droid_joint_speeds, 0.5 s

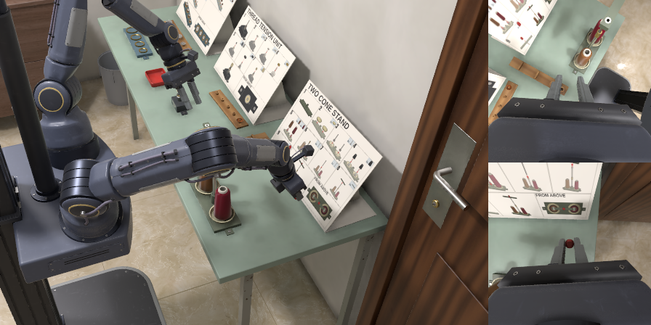R joints 19 53 25 87 110 -32 37, 632 -208 154, 44 6 -90, 14 -99 0, 17. L joints -24 24 -38 114 39 41 75, 449 171 264, 23 -46 -85, -90 -44 0, 29. Torso joints 574. Base. Camera 15 -1174 1302, 31 67 -67, 92 -39 4

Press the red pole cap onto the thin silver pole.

[-0.10, -0.46, 0.22, 0.48, 0.16, -0.15, 0.01, 0.93, 0.00, 0.00, 0.00, 0.00, 0.00, 0.00, 0.00, 0.73, 0.000, 0.000, 0.000, 0.000]
